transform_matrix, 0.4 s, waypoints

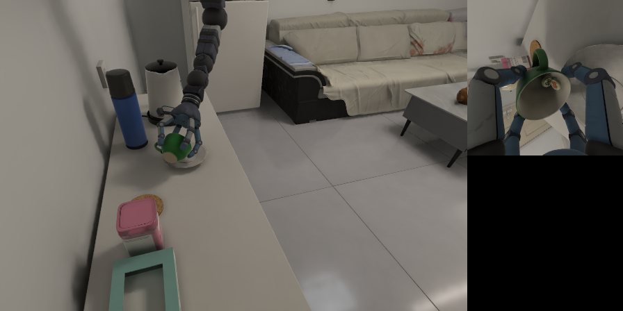R 46 -315 77, 12 -84 -53, 65 47 -60, 79, tips 0 -50 146, 47 -1 146, 0 44 146, -48 -1 146. Base. Camera 427 -814 522, -29 73 -61, 93 37 1
matrix: -0.749 0.651 0.122 0.046 0.272 0.471 -0.839 -0.315 -0.604 -0.595 -0.530 0.077; gripper: 0.079; thumb: 0.000 -0.050 0.146; index: 0.047 -0.001 0.146; middle: 0.000 0.044 0.146; ring: -0.048 -0.001 0.146
base: 0.000 0.000 0.000

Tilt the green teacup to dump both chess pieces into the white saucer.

matrix: -0.729 0.670 0.140 0.046 0.088 0.295 -0.952 -0.305 -0.679 -0.681 -0.274 0.084; gripper: 0.064; thumb: -0.001 -0.033 0.143; index: 0.026 -0.002 0.141; middle: 0.001 0.029 0.143; ring: -0.024 -0.007 0.140
base: 0.000 0.000 0.001
